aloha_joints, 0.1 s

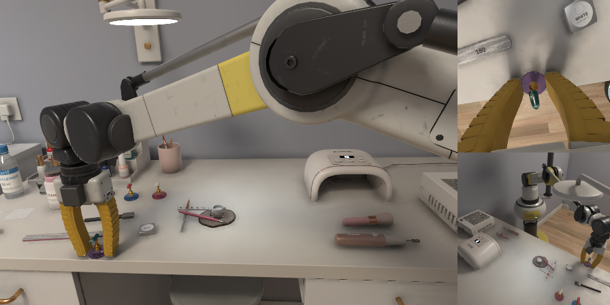R joints -16 72 107 0 90 61, 785 222 7, 0 0 -100, -70 -72 0, 34. Torso joints 6. Camera 210 339 379, 74 -59 -32, -64 -77 -5
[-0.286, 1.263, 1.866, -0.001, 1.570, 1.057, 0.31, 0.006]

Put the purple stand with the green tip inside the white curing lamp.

[-0.285, 1.268, 1.865, -0.001, 1.571, 1.057, 0.25, 0.006]
